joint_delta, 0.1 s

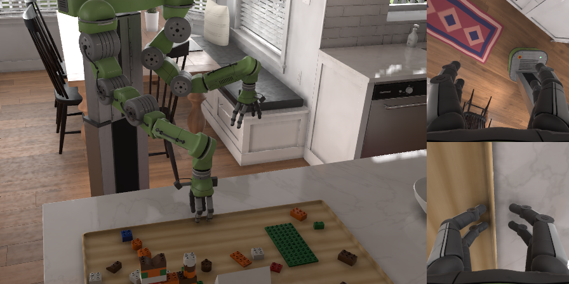R joints 2 24 45 23 143 112 -8, 626 -219 24, 0 0 -100, -86 52 0, 40, tips 18 -28 146, 18 28 147, -18 28 147, -18 -28 147. L joints 40 -40 74 81 63 -151 112, 316 397 72, 0 0 -100, 0 -100 0, 126, tips 18 74 147, 18 -74 147, -18 -74 147, -18 74 147. Torso joints 811. Base. Camera 1541 -1194 982, -59 66 -46, 73 68 3

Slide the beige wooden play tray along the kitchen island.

R496472523512495510499501t500500500i500500500m500500500r500500500 B500500500
